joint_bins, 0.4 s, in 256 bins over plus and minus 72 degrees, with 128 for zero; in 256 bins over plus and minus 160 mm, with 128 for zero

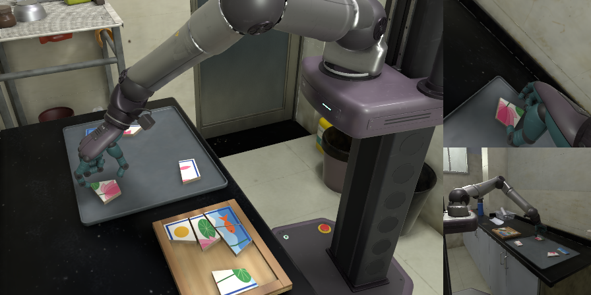R joints -28 72 -51 90 -63 -48 81, 646 -8 40, 1 0 -100, 95 30 1, 41, tips 15 9 117, 15 85 118, 6 43 74, -10 41 66, -21 39 59. Torso joints 681. Base. Camera 577 775 623, -22 -80 -56, -96 27 -1

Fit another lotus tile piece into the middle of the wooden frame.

129 129 129 127 128 128 128 108 128 128 128 128 128 128 128 128 128 128 128 128 128 128 128 128 128 128 128
